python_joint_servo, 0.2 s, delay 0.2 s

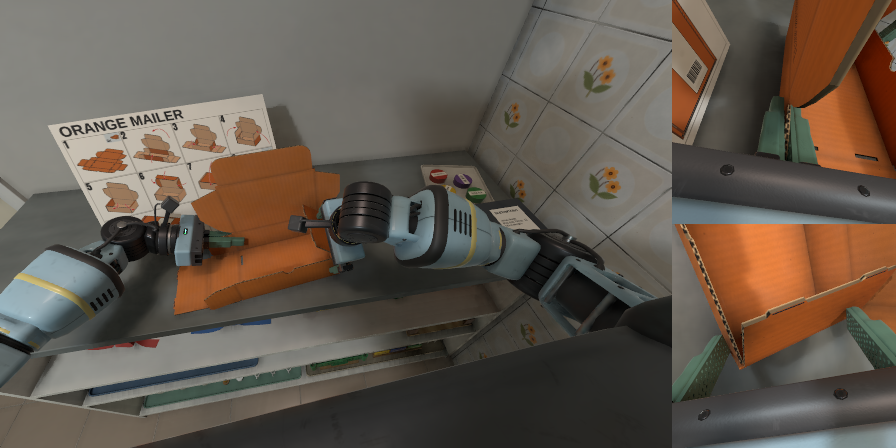R joints 75 29 -64 117 39 -91 157, 493 -70 73, 48 18 -86, 87 6 49, 110. L joints 69 37 -57 70 -51 61 -84, 568 130 41, 6 -94 -33, -100 -8 3, 2. Torso joints 454. Base. Head -12 48. Camera 161 -17 507, 65 -14 -75, -21 -98 0
right.servo_j([1.315, 0.501, -1.122, 2.049, 0.687, -1.586, 2.734])
right.gripper.move(0.110)
left.servo_j([1.210, 0.647, -0.988, 1.225, -0.884, 1.057, -1.467])
left.gripper.move(0.002)
torso.move(0.454)
base.move(0.000, 0.000, 0.000)
head.move(-0.207, 0.843)

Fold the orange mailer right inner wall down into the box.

right.servo_j([1.368, 0.374, -1.128, 1.848, 0.842, -1.670, 2.638])
right.gripper.move(0.098)
left.servo_j([1.217, 0.639, -0.995, 1.218, -0.888, 1.072, -1.470])
left.gripper.move(0.001)
